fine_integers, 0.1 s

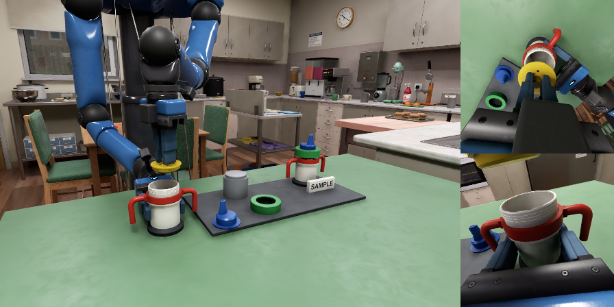R 564 -153 46, 98 -10 -14, -11 -99 0, 65. L 567 -146 168, 0 0 -100, -96 -29 0, 15. Camera 1127 -340 326, -81 52 -25, 54 84 1
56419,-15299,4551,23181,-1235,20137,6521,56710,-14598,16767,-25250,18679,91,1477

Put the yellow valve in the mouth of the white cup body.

56453,-15311,4520,23144,-1182,20108,5700,56534,-15249,16146,-25281,18698,51,1192
